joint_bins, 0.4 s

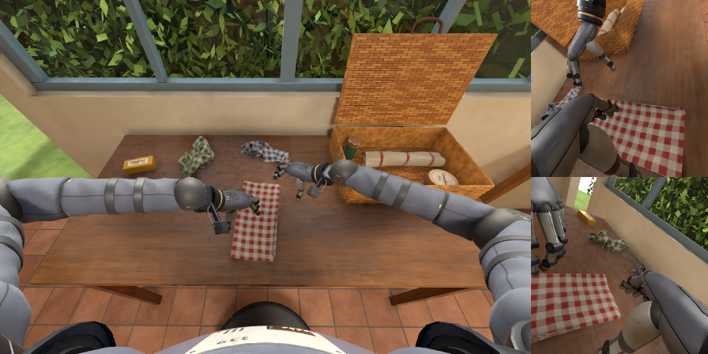R joints 52 44 -77 97 64 -30 9, 536 -75 111, 3 27 -96, 70 68 21, 95, tips 15 -8 124, 21 102 125, 4 102 126, -13 102 122, -27 98 106. L joints 70 48 -102 121 49 -42 35, 403 71 120, -10 -3 -99, -60 80 4, 95, tips 15 8 124, 21 -102 126, 4 -102 125, -12 -102 121, -28 -102 104. Torso joints 789. Base. Head 0 52. Camera 126 0 694, 62 0 -79, 0 -100 0

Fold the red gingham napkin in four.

103 130 151 154 65 102 207 253 128 128 128 128 128 128 128 128 128 128 128 128 128 128 128 121 142 135 118 123 144 153 251 128 128 128 128 128 128 128 128 128 128 128 128 128 128 128 127 128 128 128 128 128
